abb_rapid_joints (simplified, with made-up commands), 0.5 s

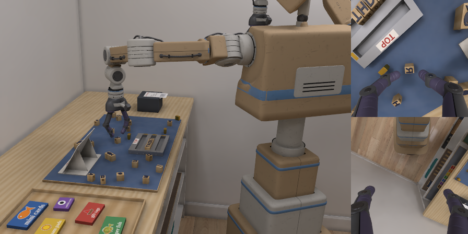R joints 149 -13 -118 76 -63 64 90, 346 -12 351, 0 0 -100, 0 100 0, 126, tips 0 -74 146, 0 74 147. L joints 62 92 -73 83 -77 3 19, 233 636 56, 0 -1 -100, -46 89 -1, 34, tips 0 25 146, 0 -25 147. Torso joints 492. Base. Camera -1132 835 629, 89 -29 -35, -30 -95 2
T_ROB_R: MoveAbsJ [148.5,-12.6,-117.7,75.7,-63.2,63.8,89.8], v10, fine, tool0;
T_ROB_R: g_MoveTo 126.1;
T_ROB_R: Set_thumb [0.0,-74.4,146.1];
T_ROB_R: Set_index [0.0,73.7,146.7];
T_ROB_L: MoveAbsJ [61.9,92.3,-73.0,83.5,-77.4,2.8,18.8], v10, fine, tool0;
T_ROB_L: g_MoveTo 33.7;
T_ROB_L: Set_thumb [0.0,25.2,145.9];
T_ROB_L: Set_index [0.0,-25.1,146.7];
Set_torso [492.4];
Set_base [0.0,0.0,0.0];

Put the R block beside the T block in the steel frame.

T_ROB_L: MoveAbsJ [59.4,91.2,-75.2,83.6,-73.0,1.7,22.0], v50, fine, tool0;
T_ROB_L: g_MoveTo 17.8;
T_ROB_L: Set_thumb [0.0,16.8,145.9];
T_ROB_L: Set_index [0.0,-16.5,146.7];
